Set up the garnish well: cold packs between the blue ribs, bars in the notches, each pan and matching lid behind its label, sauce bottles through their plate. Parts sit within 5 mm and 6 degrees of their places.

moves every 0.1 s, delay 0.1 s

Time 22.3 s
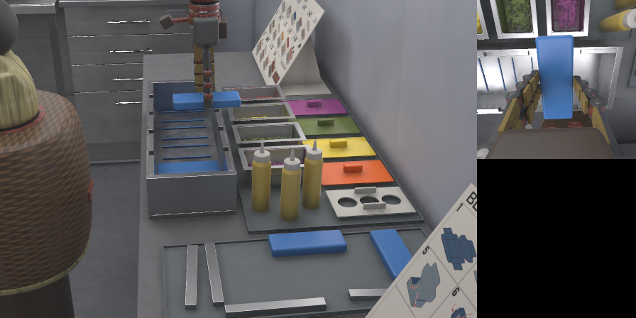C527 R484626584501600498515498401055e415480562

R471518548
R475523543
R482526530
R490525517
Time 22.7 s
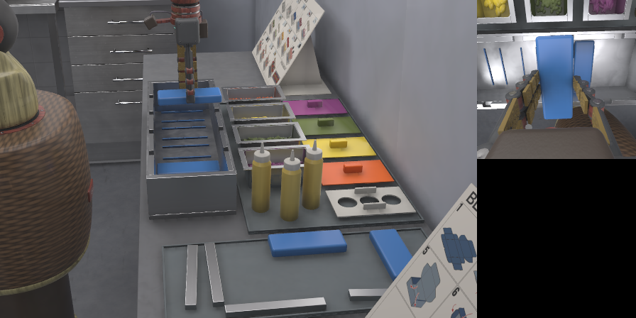C527 R473633604501600499515498401055e415482571

R495520506
R498513501
R499507499
R499505499
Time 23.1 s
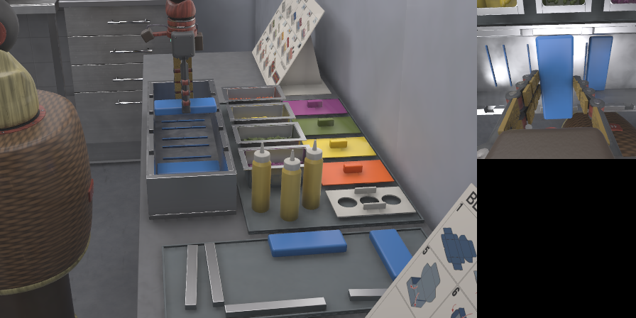C527 R470642608500600500515499401055e420486576

hold
R499499499
hold
hold
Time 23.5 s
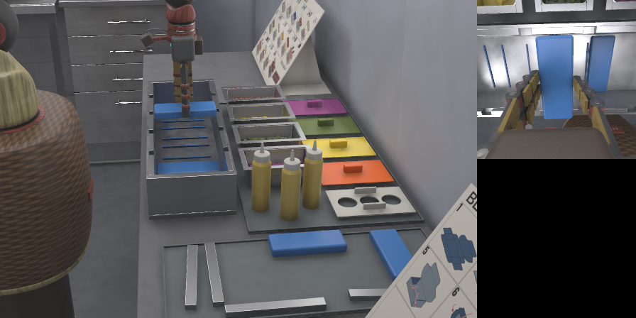C527 R470644608500600500515500401055e421487577

R499498499
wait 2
R499498498
R499498497
hold
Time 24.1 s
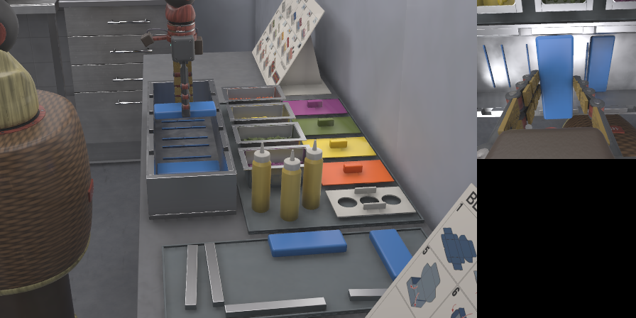C527 R470644608500600500515500401055e421487577

hold
hold
R499508498500501500500
R499519498500502500500
R499529498
